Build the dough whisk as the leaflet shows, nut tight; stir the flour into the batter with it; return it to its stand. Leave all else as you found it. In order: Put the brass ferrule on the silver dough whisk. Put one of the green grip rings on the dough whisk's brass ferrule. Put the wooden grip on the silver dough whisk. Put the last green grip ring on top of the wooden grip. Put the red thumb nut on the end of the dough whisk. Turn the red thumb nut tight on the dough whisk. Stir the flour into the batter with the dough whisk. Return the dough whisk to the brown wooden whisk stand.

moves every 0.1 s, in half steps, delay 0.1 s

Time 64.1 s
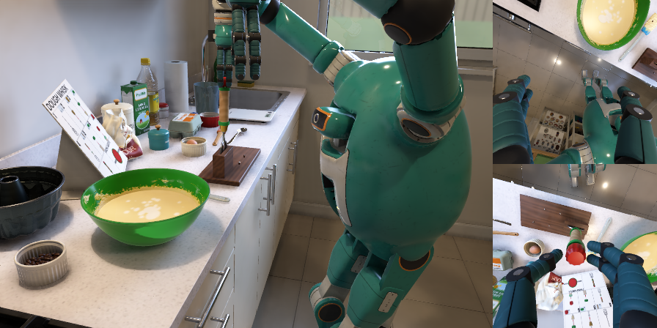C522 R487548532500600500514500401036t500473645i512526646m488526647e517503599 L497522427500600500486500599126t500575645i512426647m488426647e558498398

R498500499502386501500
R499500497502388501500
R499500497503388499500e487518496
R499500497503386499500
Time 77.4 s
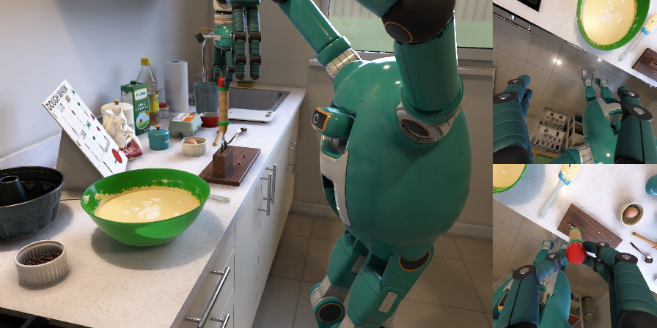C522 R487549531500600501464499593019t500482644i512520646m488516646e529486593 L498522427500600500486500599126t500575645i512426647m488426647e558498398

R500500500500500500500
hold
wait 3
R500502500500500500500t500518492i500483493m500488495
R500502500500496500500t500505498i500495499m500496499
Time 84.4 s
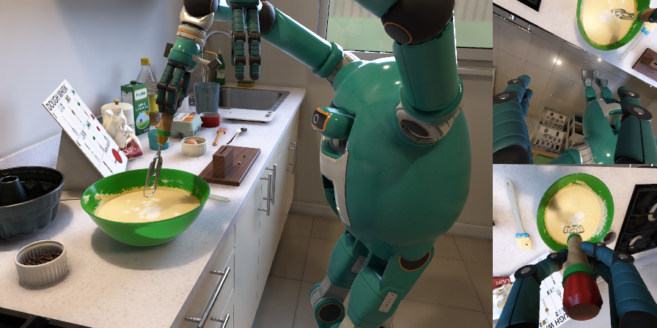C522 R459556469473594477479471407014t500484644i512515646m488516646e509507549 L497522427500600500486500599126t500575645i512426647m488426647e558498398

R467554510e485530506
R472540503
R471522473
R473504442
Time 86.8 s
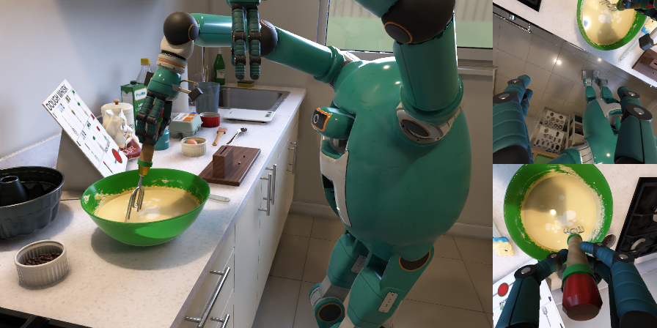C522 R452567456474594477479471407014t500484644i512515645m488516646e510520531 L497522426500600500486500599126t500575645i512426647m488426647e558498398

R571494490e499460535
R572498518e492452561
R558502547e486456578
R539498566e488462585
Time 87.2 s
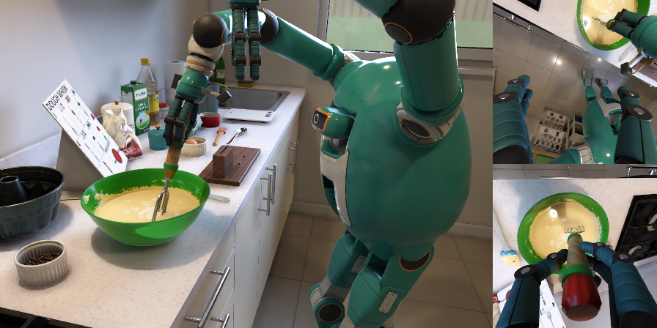C522 R467567455473593477479471407014t500484644i512515645m488516646e511513536 L497522427500600500486500599126t500575645i512426647m488426647e558498398

R510496575e489476583
R483498575e486492571
R452502560e486508548
R434500539
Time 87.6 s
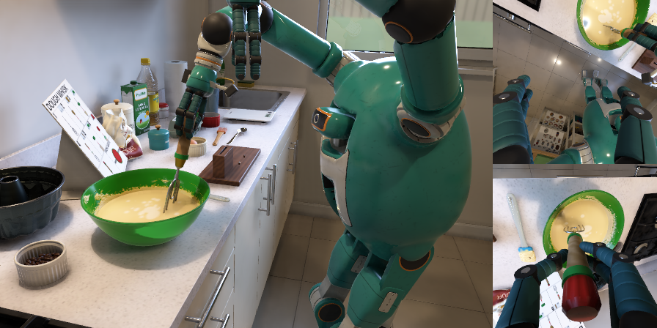C522 R468567471473593476479470407014t500484644i512515645m488516646e508507554 L498522427500600500486500599126t500575645i512426647m488426647e558498398

R425496509
R429498480
R444498454
R463498435
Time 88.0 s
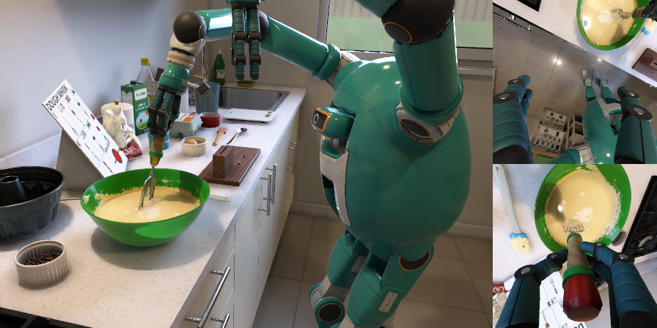C522 R452567471474594477479471407014t500484644i512515645m488516646e505514551 L497522427500600500486500599126t500575645i512426647m488426647e558498398

R494498424
R521498425
R546496439e525492458
R564498460e513472498
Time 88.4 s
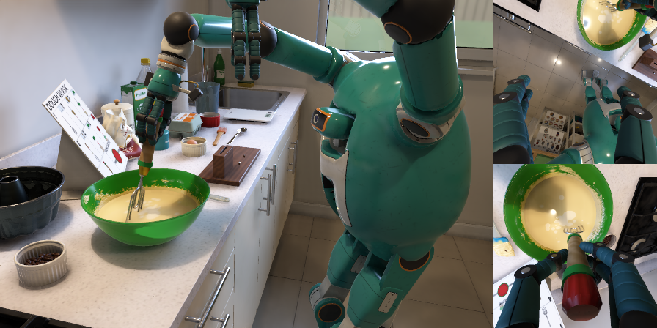C522 R452567455474594477479471407014t500484644i512515645m488516646e510521531 L497522426500600500486500599126t500575645i512426647m488426647e558498398

R571498490e500458536
R572498518
R558500547
R539500566
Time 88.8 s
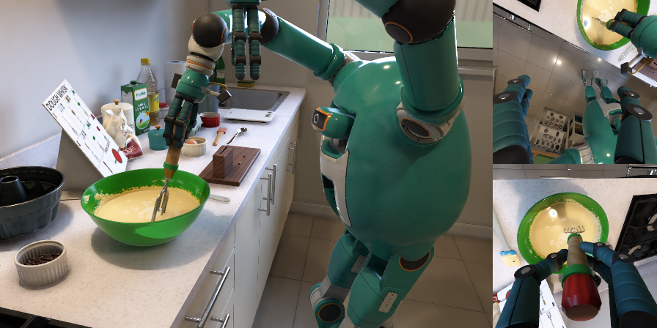C522 R467567455473593477479471407014t500484644i512515645m488516646e511513536 L497522427500600500486500599126t500575645i512426647m488426647e558498398

R509498575t500524488i500480491m500478490
R481498574e488490572
R454498561e490502549
R436498540e489516521
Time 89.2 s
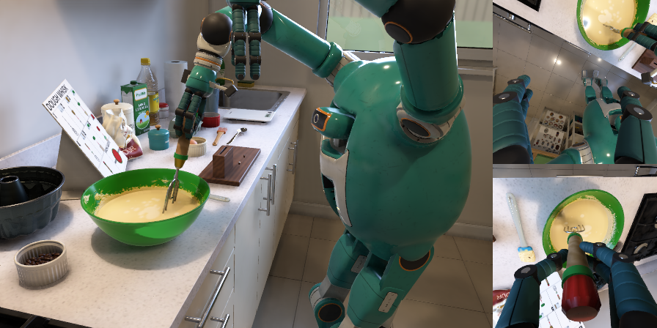C522 R467567471473593476479470407014t500484644i512515645m488516646e508507553 L497522427500600500486500599126t500575645i512426647m488426647e558498398

R425498509e489528484
R426498481e494534449
R442498453e504538421
R463496435e516536402
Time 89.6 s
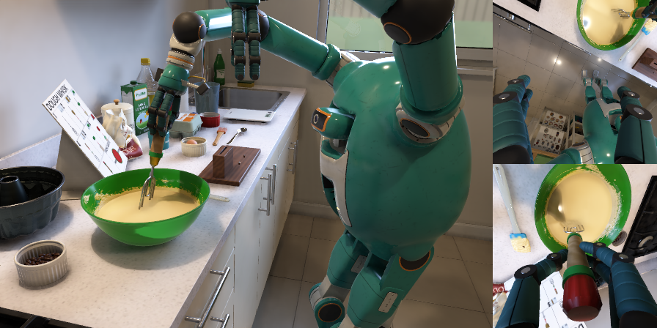C522 R452567471474594476479471407014t500484644i512515645m488516646e505513551 L497522427500600500486500599126t500575645i512426647m488426647e558498398

R493500426e526532403
R516498427e529522419
R517498455e520510454
R507500485e506502487
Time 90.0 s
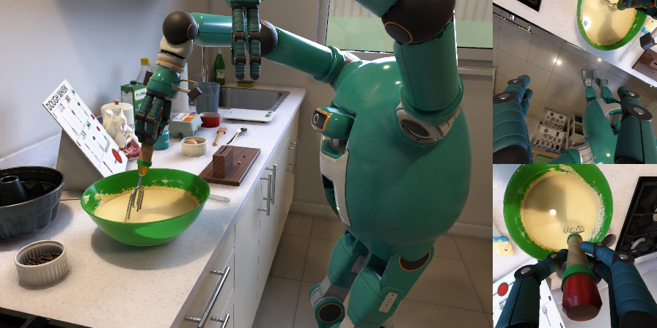C522 R451567456474594477479471407014t500484644i512515645m488516646e510520531 L497522426500600500486500599126t500575645i512426647m488426647e558498398

hold
hold
hold
hold
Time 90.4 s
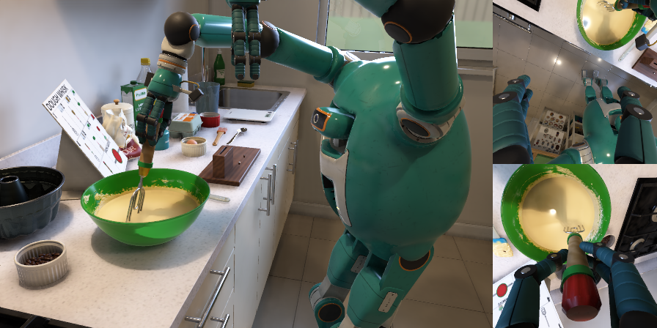C522 R451567456473594477479471407014t500484644i512515645m488516646e511520529 L497522427500600500486500599126t500575645i512426647m488426647e558498398

R525498487
R553498480
R570496492
R570498517e493452559
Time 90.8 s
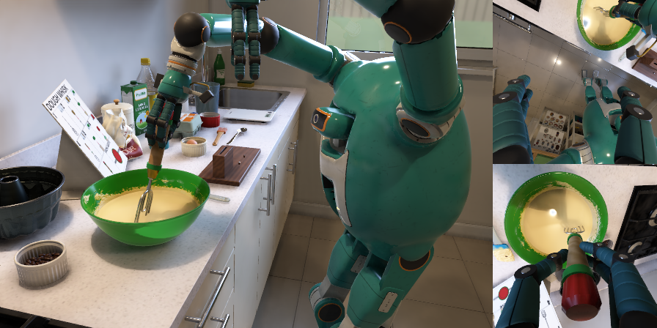C522 R459567453473593477479471407014t500484644i512515645m488516646e511518531 L497522427500600500486500599126t500575645i512426647m488426647e558498398

R556500546e491452577
R538500568e490460585
R510498575
R484498573
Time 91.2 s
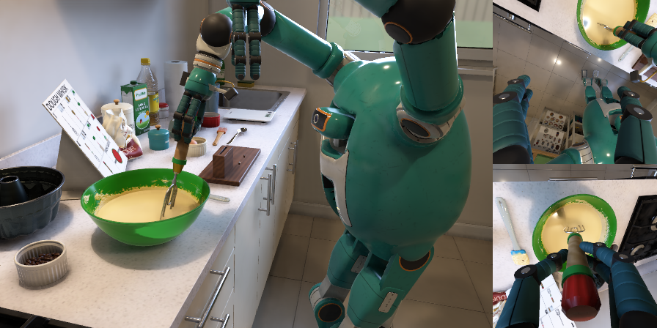C522 R469567464473593476479470407014t500484644i512515645m488516646e509508546 L498522427500600500486500599126t500575645i512426647m488426647e558498398

R455500559
R434498539
R425498509
R428498482e497530446
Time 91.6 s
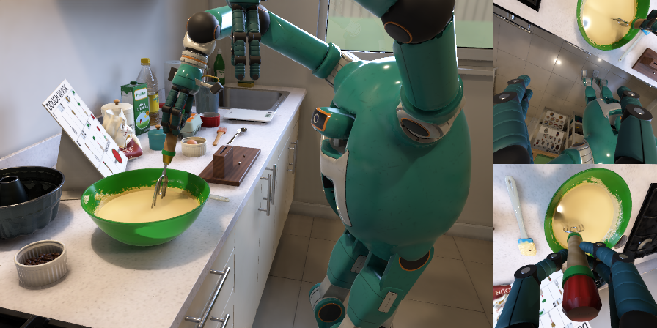C522 R458567475473593476479470407014t500484644i512515645m488516646e506510557 L497522427500600500486500599126t500575645i512426647m488426647e558498398

R444498454e507532418
R463498435e517536400
R494500424e524532403
R516498427e529522419
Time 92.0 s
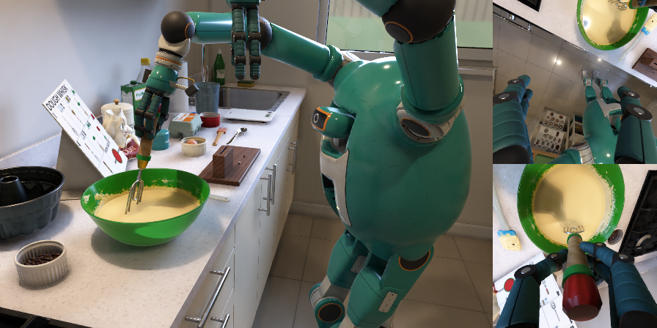C522 R448567464474594477479471407014t500484644i512515645m488516646e507518540 L497522427500600500486500599126t500575645i512426647m488426647e558498398

R515496455e520510454
Re507502485
hold
hold
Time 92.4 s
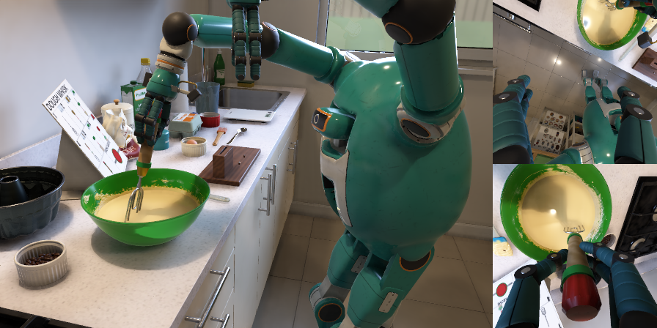C522 R450567456474594477479471407014t500484644i512515645m488516646e511521529 L498522427500600500486500599126t500575645i512426647m488426647e558498398

Rm500477489
hold
hold
hold
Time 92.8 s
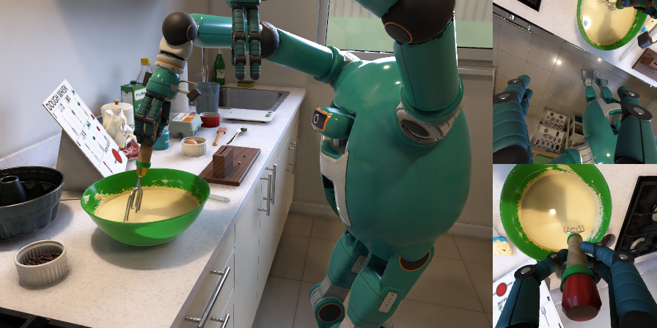C522 R450567456473593477479471407014t500484644i512515645m488516646e511521529 L498522427500600500486500599126t500575645i512426647m488426647e558498398

R530498485
R561498474
R576496488
R573498516e495450559
